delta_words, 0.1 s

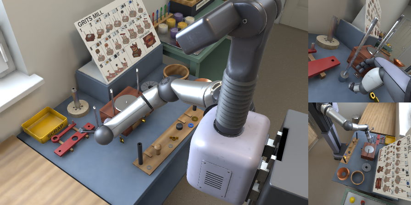R -215 990 872, -30 91 29, 35 -18 92, 40, tips 12 13 104, 20 66 105, 5 66 105, -9 34 55. Base. Camera 1795, 0 69 73, 100 1 0

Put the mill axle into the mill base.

R left 2 down 2 away 3 tipaway 0 open 1t500500500i500499500m500500500r500500500
